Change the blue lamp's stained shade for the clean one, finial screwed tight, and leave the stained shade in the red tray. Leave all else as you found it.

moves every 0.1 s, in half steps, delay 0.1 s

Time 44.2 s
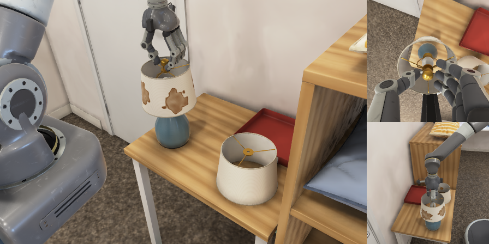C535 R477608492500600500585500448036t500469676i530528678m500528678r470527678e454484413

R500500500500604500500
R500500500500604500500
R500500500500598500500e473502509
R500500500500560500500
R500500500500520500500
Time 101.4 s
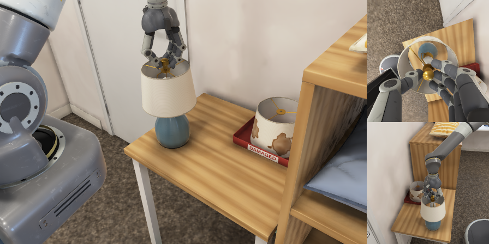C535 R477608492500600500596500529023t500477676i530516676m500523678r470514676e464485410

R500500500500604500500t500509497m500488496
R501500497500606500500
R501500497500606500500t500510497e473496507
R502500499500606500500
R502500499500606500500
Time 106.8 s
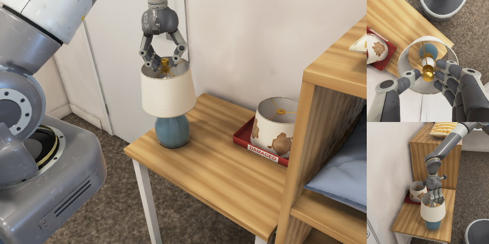C535 R477608492500600500400500492036t500469676i530527678m500528678r470527678e485495404

R500500500500398500500e526520494
R500500500500400500500e533530490
R500502500500400500500e549548488
R502502499500402500500e559562486
R503500501502434499500e543548488
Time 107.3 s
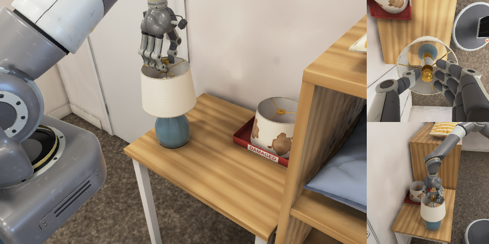C535 R476609491500600500442499419036t500469676i530527678m500528678r470527678e493502402

R501500502502474499500
hold
hold
Rt500503500i500498500m500497500r500498500
Rt500505500i500496500m500495500r500496500
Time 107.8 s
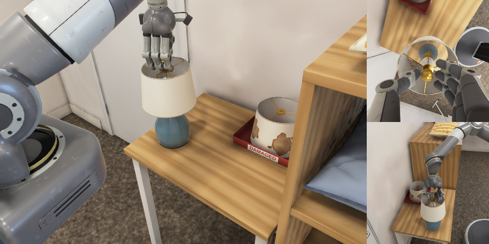C535 R476609492500600500469500405036t500469676i530527678m500528678r470527678e498508400

Rt500505500m500495500
Rt500505500i500496500m500495500r500496500
Rt500502500i500496500m500495500r500496500
Rt500500499i500496501r500496501
Rt500503499i500501500m500499499r500501500
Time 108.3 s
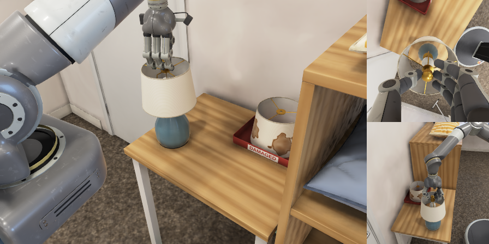C535 R477609492500600500469500405025t500474676i530521678m500522678r470522678e498508400

Rt500511496i500498498m500495498r500498498
Rt500518494i500494497m500492497r500494497
Rt500520493i500492498m500490497r500493498
R498498496500502500500m500489496
R498498496500532500500i500496499m500486496r500496499
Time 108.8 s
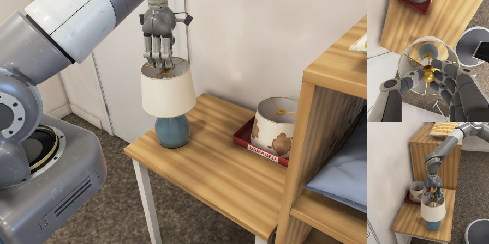C535 R477609492500600500468500405022t500479675i530515676m500524678r470516676e498508401

R498500496500572500500m500484496e480474504
R499500498500592500500t500513495m500484496r500499500e455448511
R498500496500600500500t500512496i500501501m500485496e437436516
R499498498500602500500t500511496i500502501m500486496r500501501
R499498498500602500500t500510497m500487497r500502501
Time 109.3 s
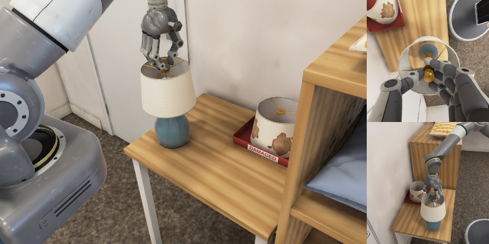C535 R477609492500600500409500459022t500479675i530513676m500524678r470514675e488497403

R499500498500602500500t500509497i500502501m500489497
R497498499500600500500r500502501
R497498499500600500500t500508498i500502501m500491498r500502501
R497500499500602500500t500507497m500490497
R499500498502602499500i500502500m500491497r500502500
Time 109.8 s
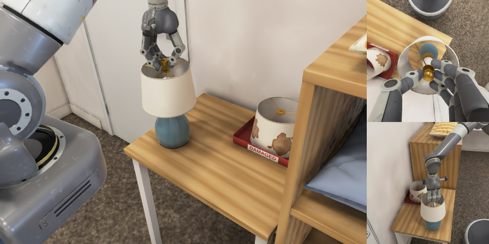C535 R477609492500600500414500551023t500478676i530516677m500524679r470516677e482493405

R500500500502600499500t500505498i500502500m500492498
R500498500500600500500m500490497
R500498500500602500500t500508498i500499500m500489497r500499500
R500500500500604500500t500510496m500488496
R502498499500604500500t500511496i500498499r500498499e479490507
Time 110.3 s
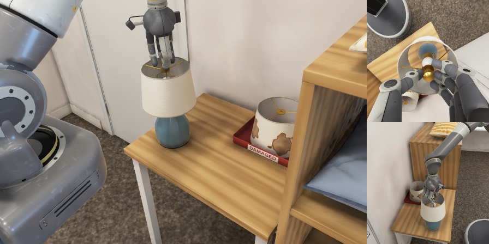C535 R476609492500600500494500600023t500478676i530516677m500524679r470517677e475489407

R502498499500604500500m500487496
R502498499500606500500t500510497i500499500r500499500
R502498499500606500500t500509497
R502498499500604500500
R504498498500604500500m500488497
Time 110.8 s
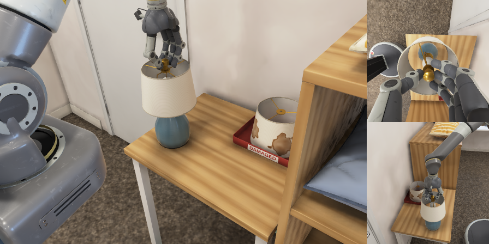C535 R476609492500600500575500566022t500478676i530515676m500524679r470515676e469487409

R504498498500604500500t500508497i500501500m500490497r500501500e476494506
R504498498500606500500
R503500497500606500500t500507498
R501500497500604500500m500489497
R501500497500604500500
